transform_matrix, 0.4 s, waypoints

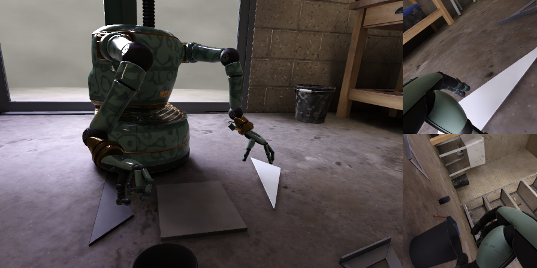R 410 -419 143, 50 -35 -79, 86 8 51, 21, tips 14 16 90, 14 63 91, 5 36 62. L 459 148 61, 11 -20 -97, -96 -27 -5, 81, tips 13 10 103, 18 -89 104, 3 -89 105. Camera 739 -711 419, -51 81 -29, 84 54 4
right matrix: 0.117 0.856 0.504 0.410 0.933 0.078 -0.350 -0.419 -0.339 0.512 -0.789 0.143; gripper: 0.021; thumb: 0.014 0.016 0.090; index: 0.014 0.063 0.091; middle: 0.005 0.036 0.062
left matrix: 0.247 -0.963 0.110 0.459 -0.943 -0.265 -0.199 0.148 0.221 -0.054 -0.974 0.061; gripper: 0.081; thumb: 0.013 0.010 0.103; index: 0.018 -0.089 0.104; middle: 0.003 -0.089 0.105

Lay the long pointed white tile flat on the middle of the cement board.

right matrix: 0.116 0.856 0.503 0.409 0.934 0.078 -0.348 -0.419 -0.337 0.511 -0.791 0.142; index: 0.013 0.063 0.091
left matrix: 0.376 -0.926 0.012 0.501 -0.927 -0.376 0.001 0.157 0.003 -0.012 -1.000 0.044
